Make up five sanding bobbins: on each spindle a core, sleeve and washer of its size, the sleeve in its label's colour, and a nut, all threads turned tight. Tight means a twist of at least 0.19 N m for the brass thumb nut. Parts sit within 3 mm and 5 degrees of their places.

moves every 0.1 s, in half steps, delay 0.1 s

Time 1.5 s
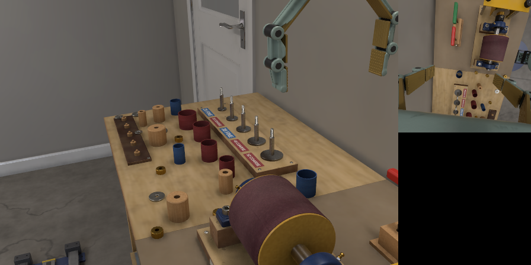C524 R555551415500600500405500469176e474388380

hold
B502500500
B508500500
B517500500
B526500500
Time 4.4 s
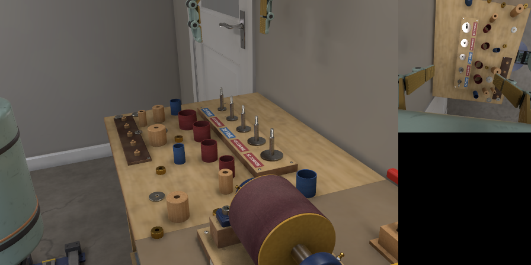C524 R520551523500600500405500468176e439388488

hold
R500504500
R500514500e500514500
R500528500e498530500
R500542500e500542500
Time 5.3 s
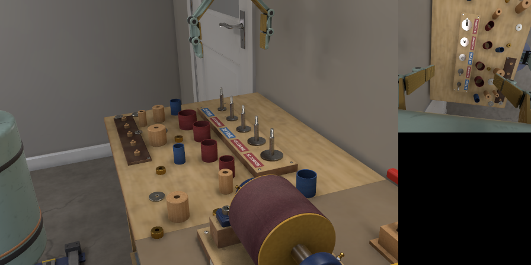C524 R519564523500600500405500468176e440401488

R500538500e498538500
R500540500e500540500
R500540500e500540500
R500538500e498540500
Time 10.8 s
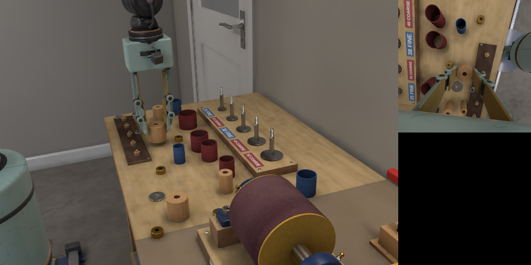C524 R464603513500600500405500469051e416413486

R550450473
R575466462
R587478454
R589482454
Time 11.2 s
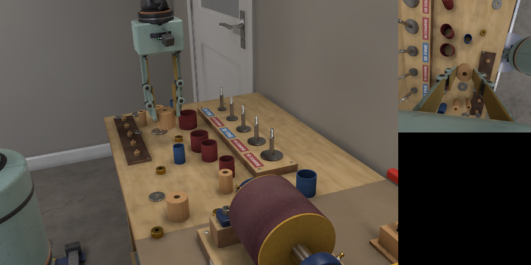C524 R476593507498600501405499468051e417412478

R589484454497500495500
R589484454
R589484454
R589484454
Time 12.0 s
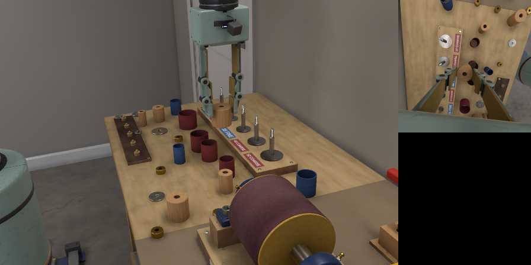C524 R515586487498600501405499468051e435419468

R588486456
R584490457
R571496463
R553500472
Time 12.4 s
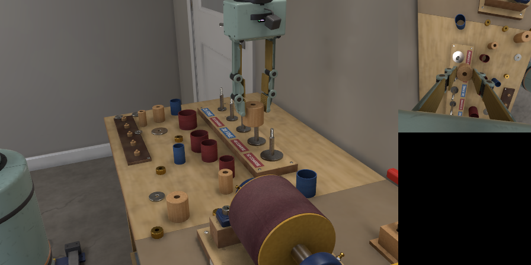C524 R533583478498600501405499468051e445425464

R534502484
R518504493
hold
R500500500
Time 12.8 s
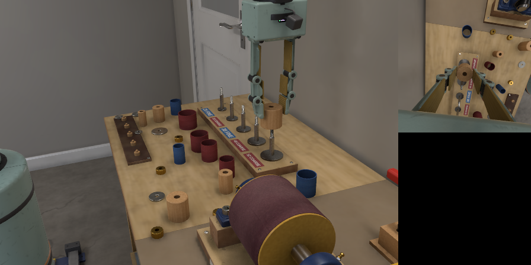C524 R540583475500600500405499468051e447426464

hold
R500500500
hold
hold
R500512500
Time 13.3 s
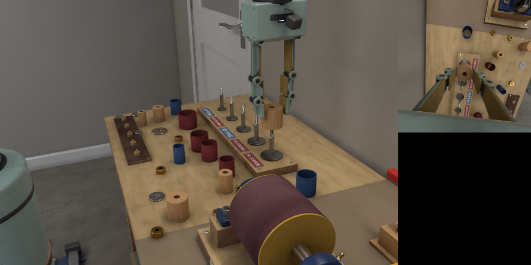C524 R540583475500600500405500468051e447426464

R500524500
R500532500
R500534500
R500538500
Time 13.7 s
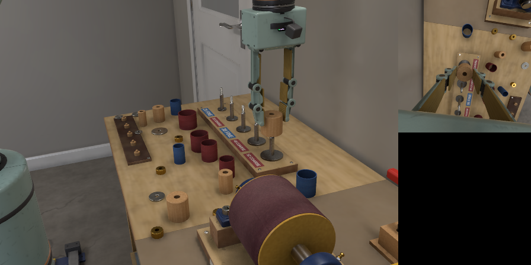C524 R540590475500600500405500468051e451429464

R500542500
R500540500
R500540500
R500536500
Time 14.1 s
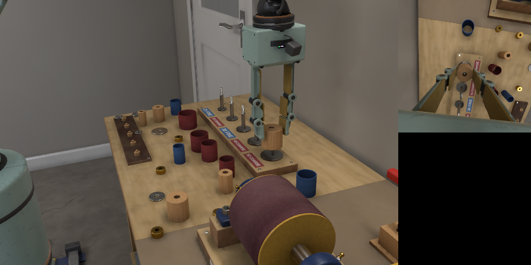C524 R540599475500600500405500468051e456432465

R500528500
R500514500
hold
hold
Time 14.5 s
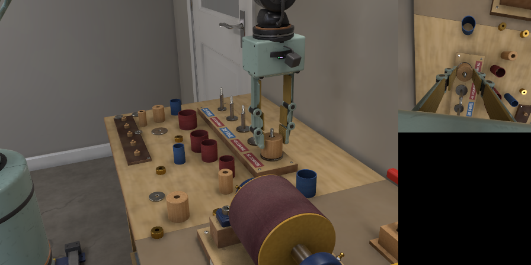C524 R540602475500600500405500468051e458434465

R500502500500500500511
hold
hold
hold
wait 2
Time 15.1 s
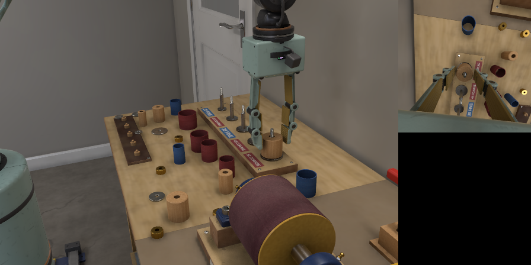C524 R540603475500600500405500468062e458434465

R500490500
R500470500
R496448497
R493434495
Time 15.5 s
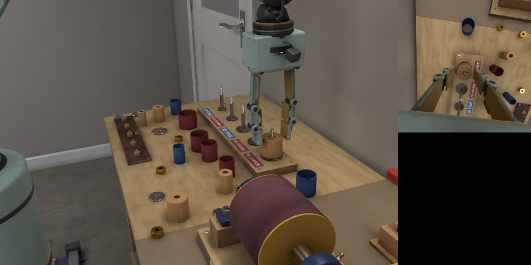C524 R540597475500600500405500468062e454431464

R478442479
R455470459
R436496441
R428510433
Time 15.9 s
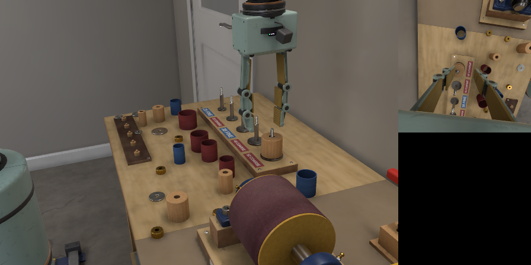C524 R531589466501600500405501468062e444424459

R424516432
R424518432
R426518432
R426518430
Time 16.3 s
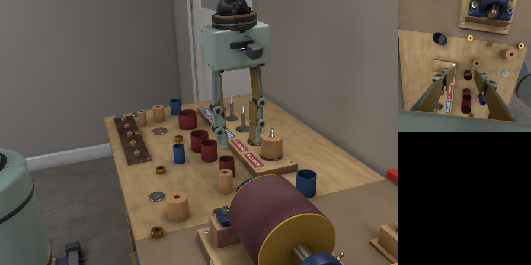C524 R514593451501600501405502468062e436419451

R424518430
R424518432
R424520432
R426520432
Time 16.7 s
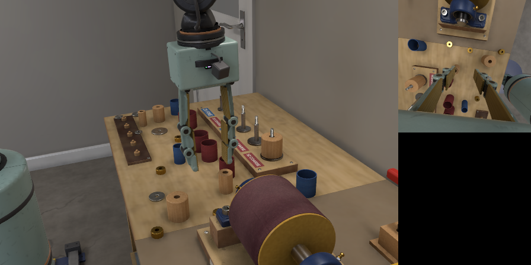C524 R498597436501600501405502468062e430416443

R433516438
R445514448
R460510464
R478506479
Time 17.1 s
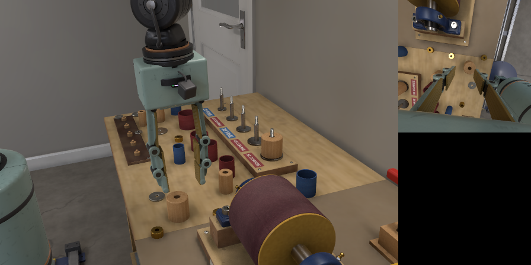C524 R486600424501600501405502468062e425414437

R491502492
hold
R500500500
hold
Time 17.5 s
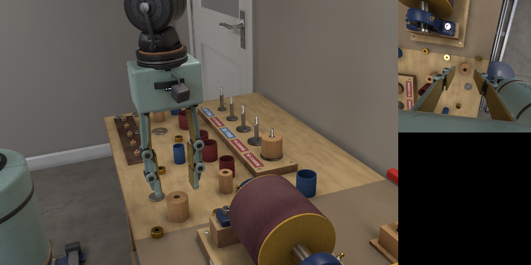C524 R484600423500600500405500468062e425414437

hold
hold
R501518496
R499536494
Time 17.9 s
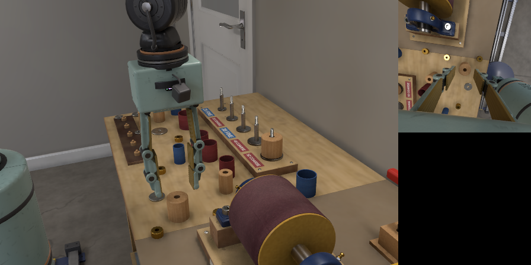C524 R485601423500600500405500468062e427415436

R499544496
R498536498
R500522500
hold
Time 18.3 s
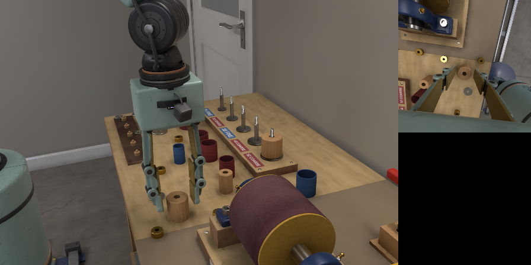C524 R484610422500600500405500468062e434419434

hold
hold
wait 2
R500500500500500500478
hold
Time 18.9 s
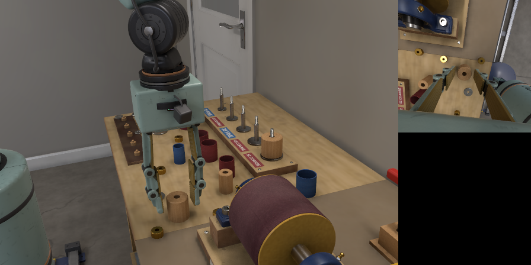C524 R484609422500600500405500468062e434419434

hold
hold
hold
hold
R500490500500500500495
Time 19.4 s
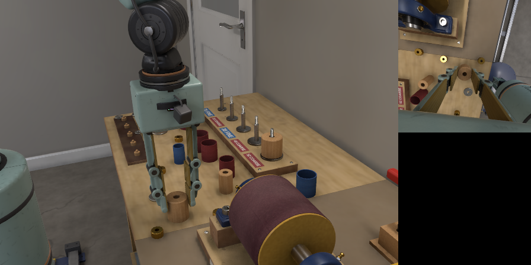C524 R484609422500600500405500468044e434419434

R500472500
R505452507
R513440519
R527442540
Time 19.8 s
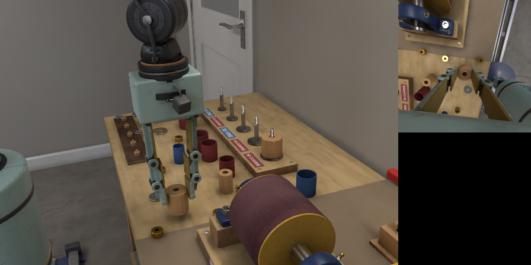C524 R485602424500600500405500468044e426414437

R543458561
R552474578
R555482584
R557484585
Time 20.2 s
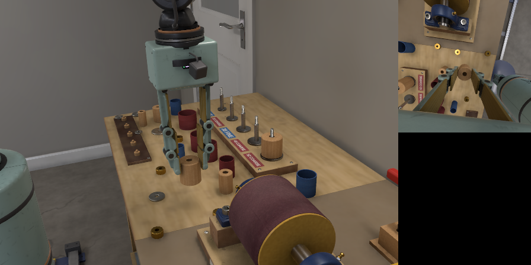C524 R494593437499600498405498469044e426414447

R557486585
R557486585
R557484585
R557484585
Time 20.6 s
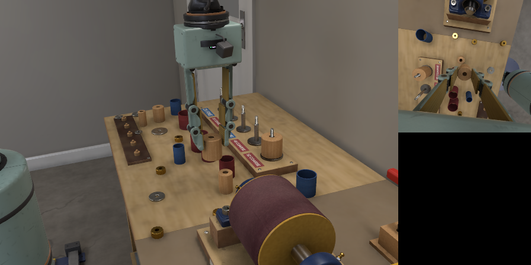C524 R506589456499600498405498468044e430416456

R557486585
R557486585
R557486585
R557486585
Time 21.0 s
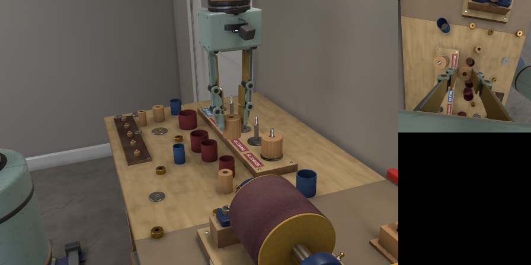C524 R518585474499600498405498468044e436419465

R555486584
R550492575
R543498561
R530504543
